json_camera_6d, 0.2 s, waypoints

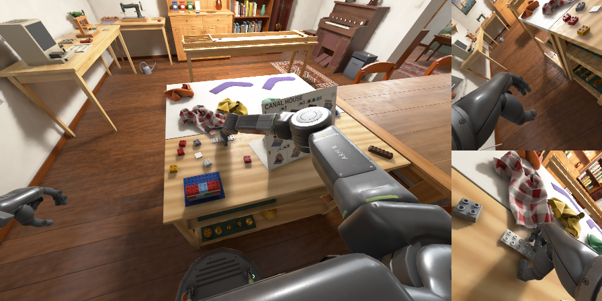R -14 -55 833, -1 66 75, -24 -73 64, 28, tips 16 17 107, 16 76 107, 6 44 74, -10 40 66, -22 39 59. L -503 178 440, -1 66 75, 14 75 -65, 42, tips 15 -18 124, 24 -75 125, 7 -75 126, -10 -41 66, -21 -39 60. Base. Head -13 46. Camera 587, 1 -66 -75
{"right": {"position": [-0.014, -0.055, 0.833], "rotation": [-0.971, 0.173, -0.165, -0.238, -0.733, 0.637], "gripper": 0.028, "thumb": [0.016, 0.017, 0.107], "index": [0.016, 0.076, 0.107], "middle": [0.006, 0.044, 0.074], "ring": [-0.010, 0.040, 0.066], "little": [-0.022, 0.039, 0.059]}, "left": {"position": [-0.503, 0.178, 0.440], "rotation": [0.990, -0.098, 0.099, 0.139, 0.747, -0.651], "gripper": 0.042, "thumb": [0.015, -0.018, 0.124], "index": [0.024, -0.075, 0.125], "middle": [0.007, -0.075, 0.126], "ring": [-0.010, -0.041, 0.066], "little": [-0.021, -0.039, 0.060]}, "base": [0.000, 0.000, 0.000], "head": [-0.234, 0.803]}

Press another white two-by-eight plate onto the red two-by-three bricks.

{"right": {"position": [-0.014, -0.054, 0.834], "rotation": [-0.971, 0.173, -0.164, -0.238, -0.732, 0.638], "gripper": 0.021, "thumb": [0.017, 0.022, 0.107], "index": [0.017, 0.071, 0.108], "middle": [0.006, 0.043, 0.074], "ring": [-0.010, 0.040, 0.067], "little": [-0.021, 0.040, 0.059]}, "left": {"position": [-0.503, 0.178, 0.440], "rotation": [0.990, -0.095, 0.103, 0.139, 0.750, -0.647], "gripper": 0.042, "thumb": [0.015, -0.017, 0.124], "index": [0.024, -0.075, 0.125], "middle": [0.007, -0.075, 0.126], "ring": [-0.010, -0.041, 0.066], "little": [-0.021, -0.039, 0.059]}, "base": [0.000, -0.001, -0.001], "head": [-0.235, 0.803]}
